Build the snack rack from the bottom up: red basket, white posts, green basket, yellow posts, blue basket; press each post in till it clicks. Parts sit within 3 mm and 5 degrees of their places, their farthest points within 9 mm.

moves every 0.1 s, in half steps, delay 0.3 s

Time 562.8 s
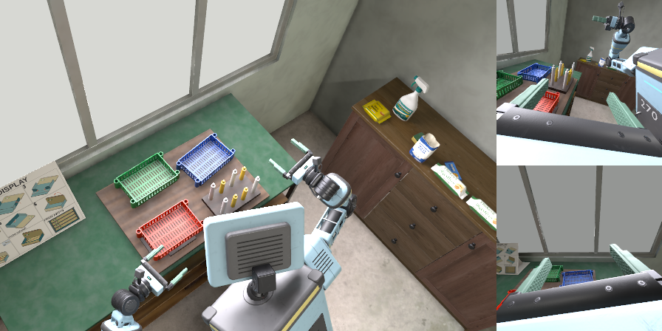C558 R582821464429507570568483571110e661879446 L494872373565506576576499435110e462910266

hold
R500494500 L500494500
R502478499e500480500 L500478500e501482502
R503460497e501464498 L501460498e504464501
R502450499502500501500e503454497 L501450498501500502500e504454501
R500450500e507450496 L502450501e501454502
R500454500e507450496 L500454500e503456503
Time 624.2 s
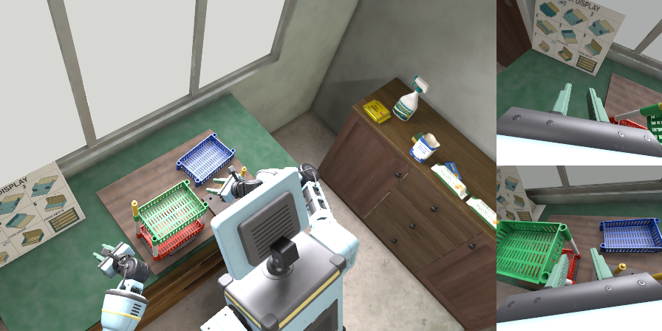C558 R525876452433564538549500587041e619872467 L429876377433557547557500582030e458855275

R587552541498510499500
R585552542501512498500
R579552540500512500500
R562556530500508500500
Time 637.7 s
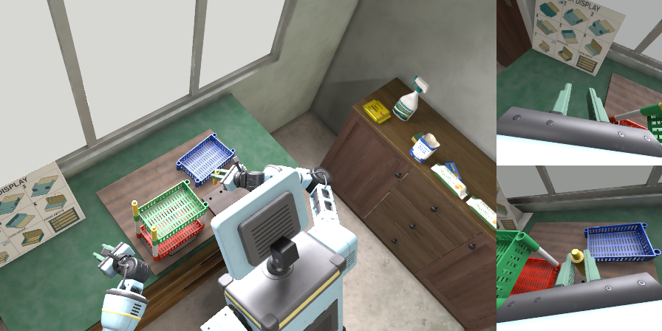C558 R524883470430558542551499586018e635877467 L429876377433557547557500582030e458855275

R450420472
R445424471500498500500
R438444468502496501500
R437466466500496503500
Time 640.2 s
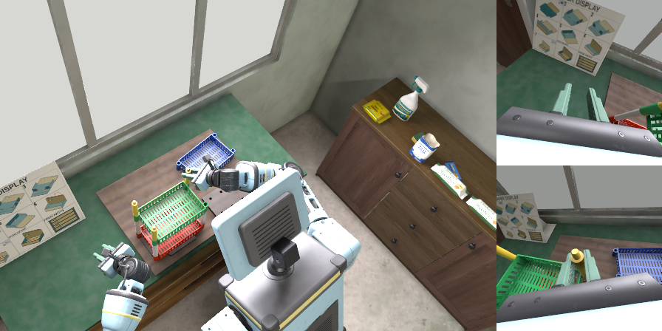C558 R496863456426555539546500589018e600866463 L429876376433557547557500582030e458854275

hold
R497528500e502498501
R500512500
R501506498
R501502498498500496524
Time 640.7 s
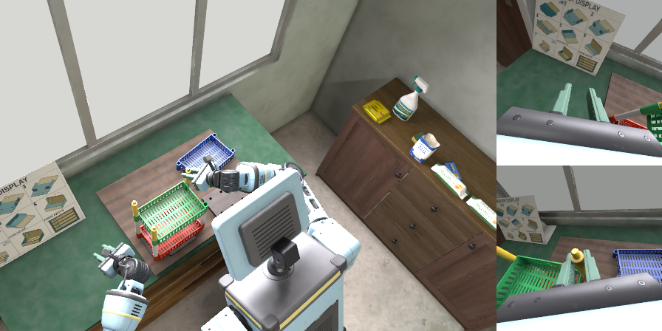C558 R496863456426554539547500589018e600866463 L429876376433557547557500582030e458855275

R501500498
hold
hold
hold
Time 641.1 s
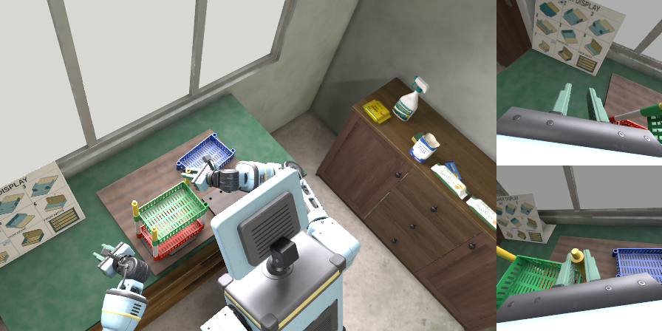C558 R496863456427556539547499588029e600865463 L429876377433557547557500582030e458855275

hold
R500486500
R500468500
R502444501
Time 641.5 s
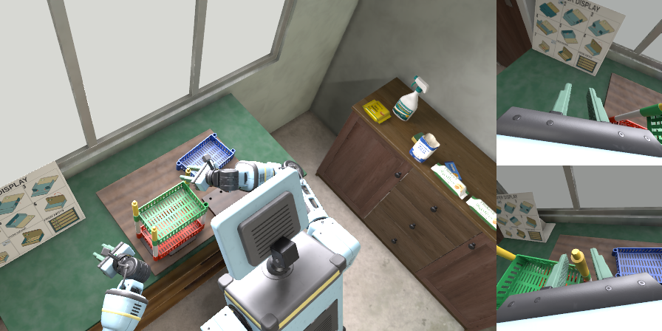C558 R496863456427557539546499589042e600864463 L429876377433557547557500582030e458855275

R507430504
R530434518498504499500
R554452536498508499500
R571490546500510500500
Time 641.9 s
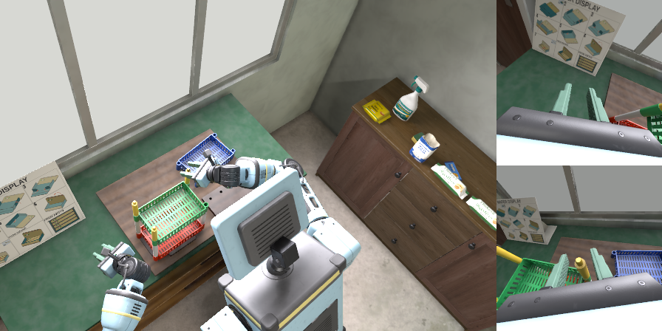C558 R496852456427557539546499589042e598858463 L428876377433557547557500582030e458855275

R579530550500510500500
R574554549498510499500
R569564546498510499500
R567568542500510497500
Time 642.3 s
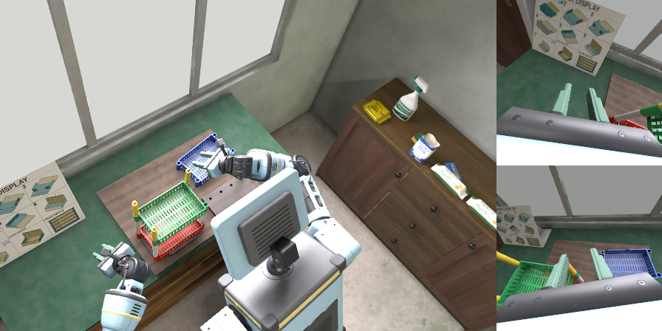C558 R511849465430557543552500585042e610858467 L429876377433557547557500582030e458855275

R567570542500510497500
R567570542500510500500e586530498
R567572542500510500500e590526494
R568570543498510499500
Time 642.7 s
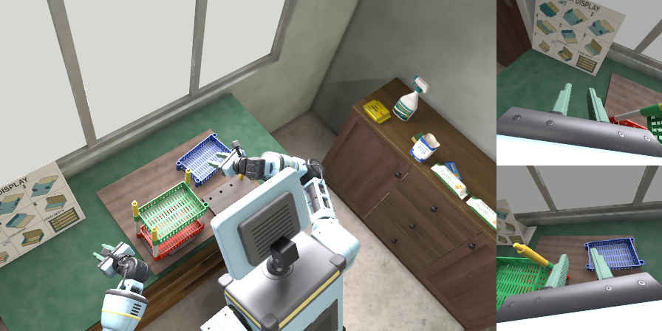C558 R524862474434558547558499582042e623865469 L428876377433557547557500582030e458855275

R567570542498510499500
R567570542498510499500
R567570542498508499500
R565570541498508499500
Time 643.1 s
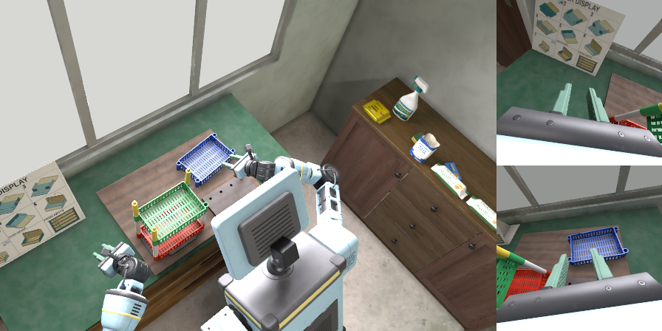C558 R541879484439559553565499576042e647872467 L429876377433557547557500582030e458854275

R559570538500510500500
R543568527e545500481
R524566515498504499500e526504488
R510564506
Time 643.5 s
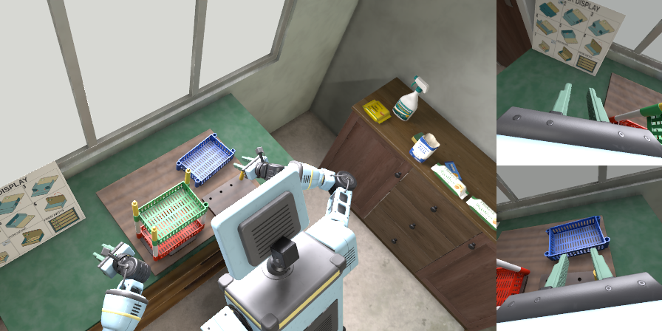C558 R554893492442559556569500572042e660874463 L429876377433557547557500582030e458855275

R503562503
R502552501
R500534500
R500520500
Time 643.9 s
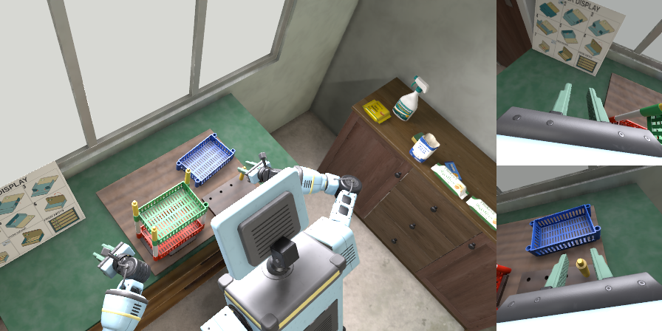C558 R559907495444560557571500570042e667875460 L428876377433557547557500582030e458855275

hold
hold
hold
hold
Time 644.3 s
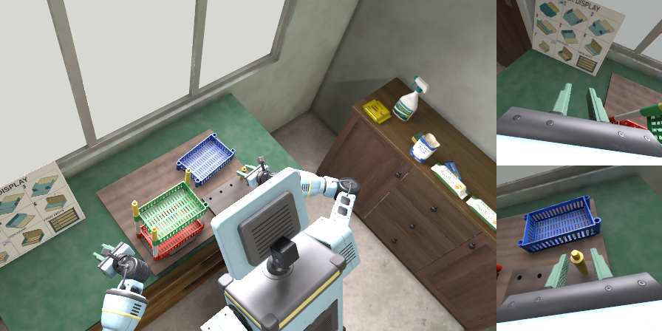C558 R559914496444560557571500570042e667878459 L429876377433557547557500582030e458855275

R500500500500500500460
R500500500500500500460
R500500500500500500465
hold
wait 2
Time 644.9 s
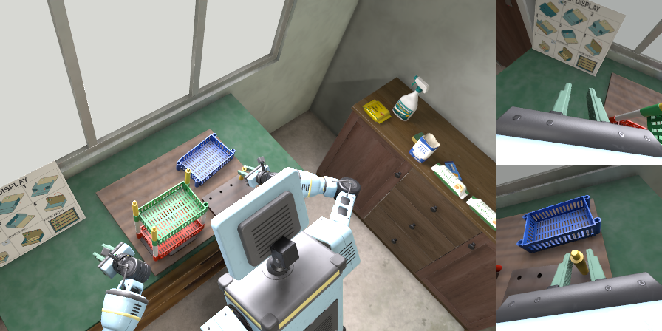C558 R559914496444560557571500570020e667878459 L429876377433557547557500582030e458855275

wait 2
R500484500
R500466497
R495442490500498500500
R487426481500496500500
R473422461500492500500e476480516
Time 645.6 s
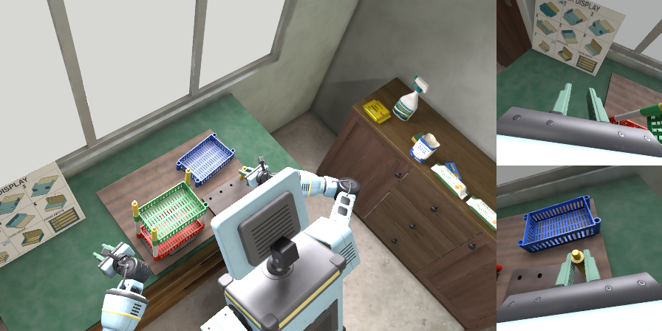C558 R559913496444560557571500570017e667878459 L429876377433557547557500582030e458855275

R457428439500488500500e459488520
R451432428500488500500e446496522
R449434427500488500500e438496523
R449434427500486500500
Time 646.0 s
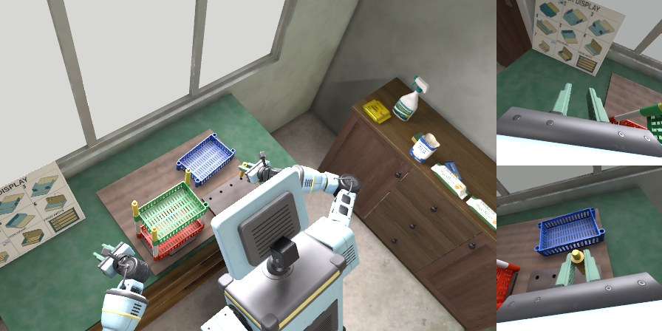C558 R555896489441560555568500573017e662874462 L429876377433557547557500582030e458855275

R449434427500486500500
R449436427500486500500
R451434426500486500500
R451434426500486500500
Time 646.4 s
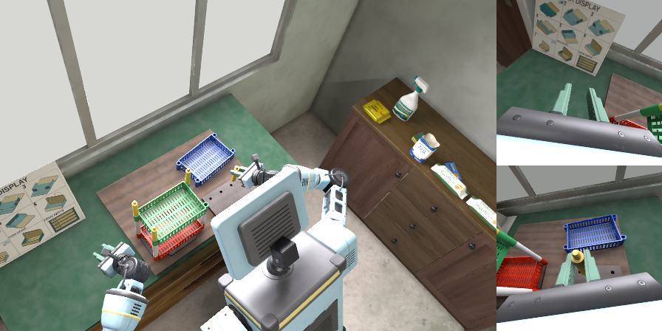C558 R545883475437560549561500579017e651873466 L428876377433557547557500582030e458855275

R449434427500486500500e410462506
R449436427500486500500e412456501
R449440424500486500500
R448452423500486500500
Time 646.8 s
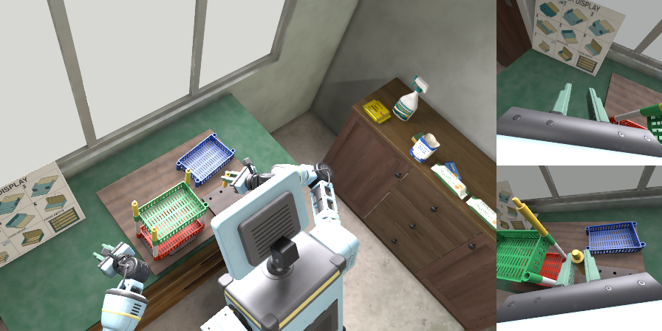C558 R532866456431560541551500586017e627866469 L429876377433557547557500582030e458855275

R449470424500486500500
R462488443499488502500
R476500463499492502500
R489504482
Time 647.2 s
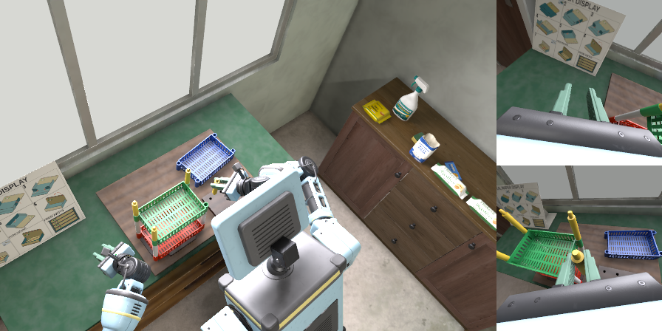C558 R521855439428560534542499591017e607859467 L428876377433557547557500582030e458854275

R497502495
R498502499
hold
R500500500
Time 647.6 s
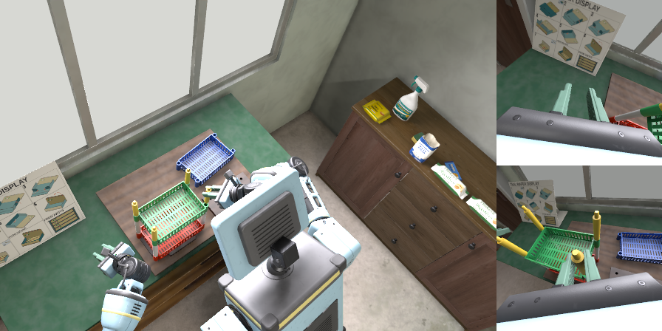C558 R516854432426560530537500593017e603859465 L429876377433557547557500582030e458854275

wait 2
R502508501
R502518501
R500522500503500500500
R500522500
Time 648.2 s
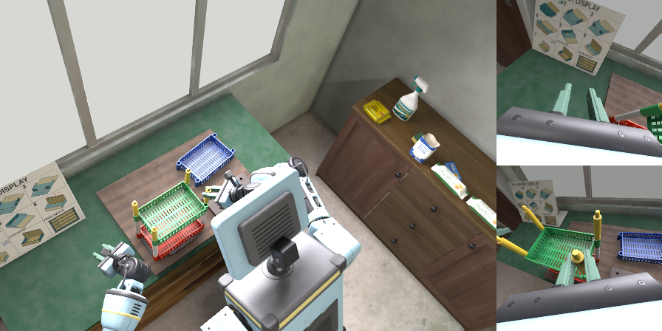C558 R516854432426560530537500593017e603859465 L429876377433557547557500582030e458854275

R500524500
R499524502
R499526502
R499530502
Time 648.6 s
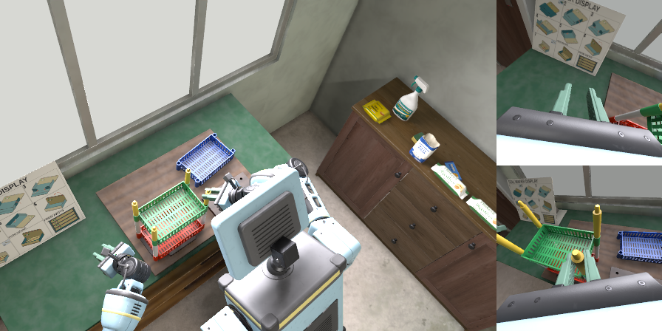C558 R516859432426560531537499593017e604862465 L428876377433557547557500582030e458854275

R497532500498500499500
R496540502
R495542503
R495544503
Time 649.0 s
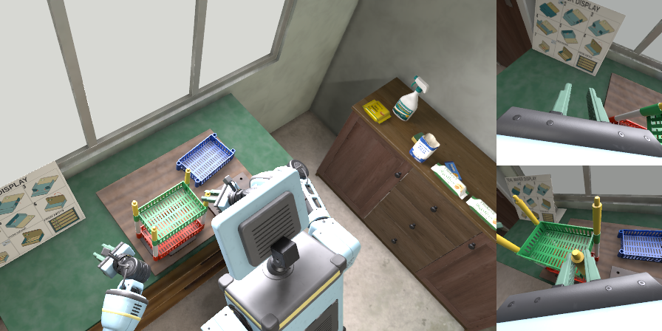C558 R516862432425558531537499593017e605865465 L429875376433557547557500582030e458854275

hold
hold
R495526503
R496510502
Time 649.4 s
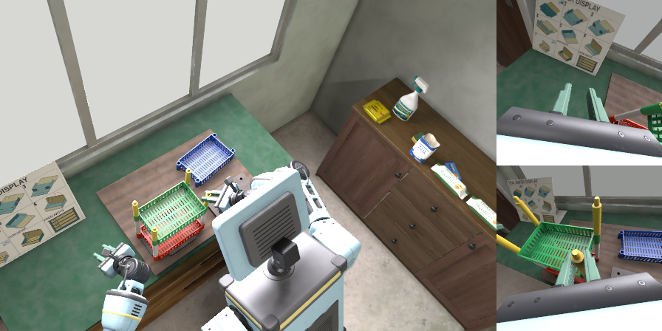C558 R516862432424557531538499593017e606865465 L429876376433557547557500582030e458854275

R497504503
R499500502500498497524
hold
R501500498500500500500
R500500500
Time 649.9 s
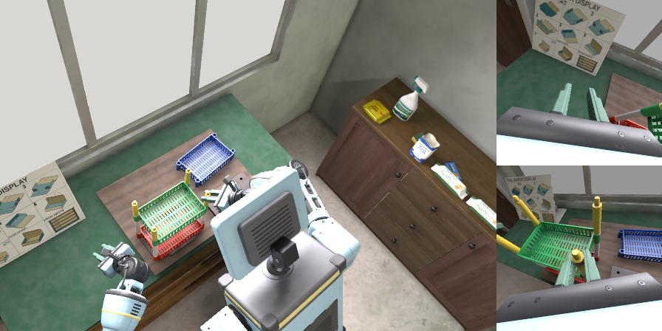C558 R516862432425559530537499593017e605865465 L428876377433557547557500582030e458855275

hold
hold
hold
R500484500500500500494e499482502
R500464500
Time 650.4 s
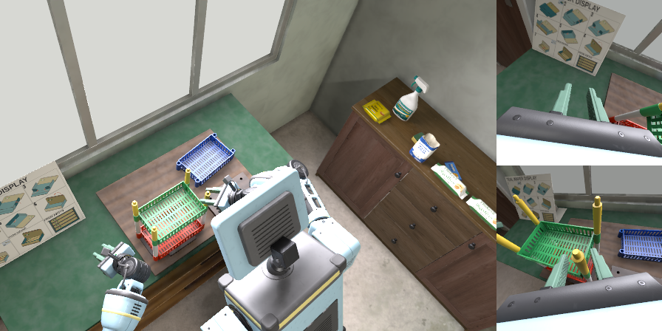C558 R516862432425559530537499593041e605865465 L429876377433557547557500582030e458854275

R500440503
R504426511
R510434540500504500500
R515458571500508500500
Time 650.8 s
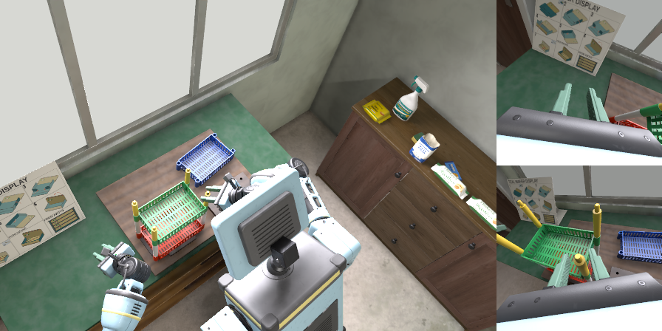C558 R516857432426559530537499593035e604861465 L429876377433557547557500582030e458854275

R521498589502510501500
R522532596502510501500
R522554593500510503500
R521562589500508503500
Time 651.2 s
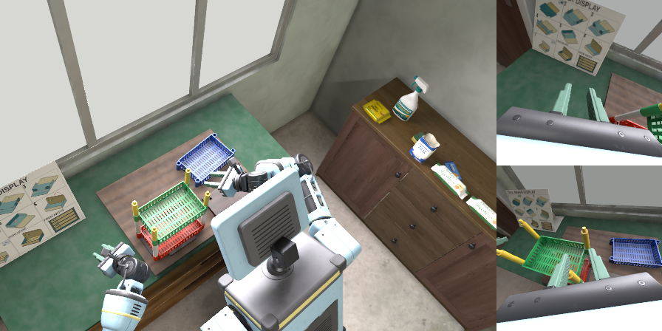C558 R518845443427559533541499591035e607854467 L428876377433557547557500582030e458854275

R520566586502508501500
R519566585502510501500
R519568585500510500500
R520566584500508500500
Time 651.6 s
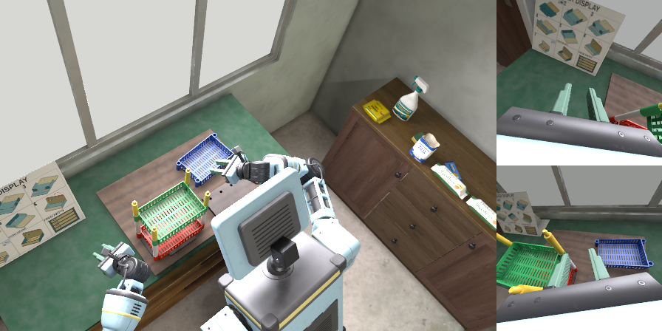C558 R523857464428558538547499588035e622863469 L429876377433557547557500582030e458854275

R522566585500508503500e551522494
R520566586500510503500
R520566586502510501500
R519566585502508501500
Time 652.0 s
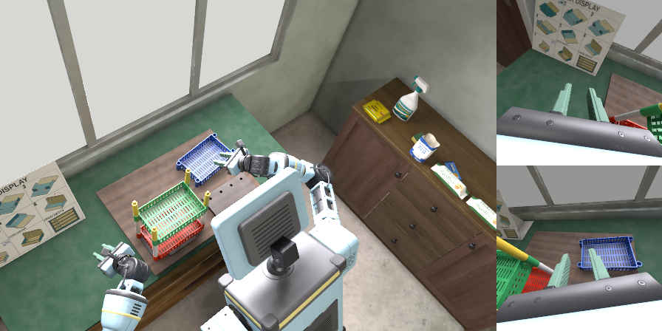C558 R528874485431558544553499585035e637872468 L428876377433557547557500582030e458854275

R520566586502508501500
R522566585500510500500
R520564584500510500500
R519564585500508503500
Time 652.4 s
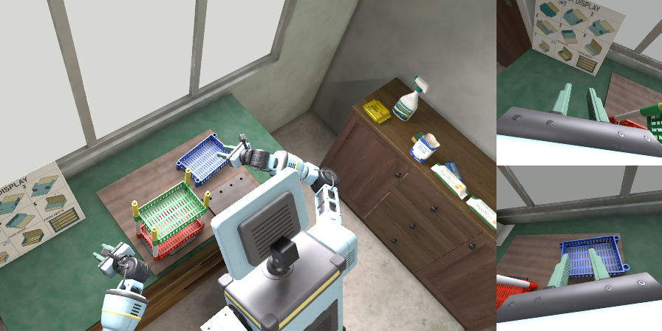C558 R532887502433557548558499581035e642876467 L428876377433557547557500582030e458855275

R519564582500508503500
R518560577502508501500e491510498
R514542557502506501500
R510524535500504500500
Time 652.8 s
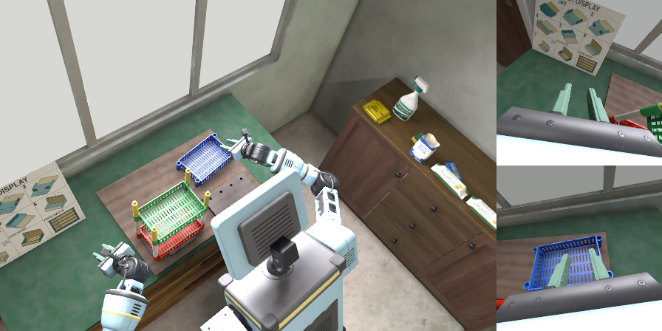C558 R537901521436556552563500577035e644880465 L428876377433557547557500582030e458855275

R504512514
R500504506
hold
hold
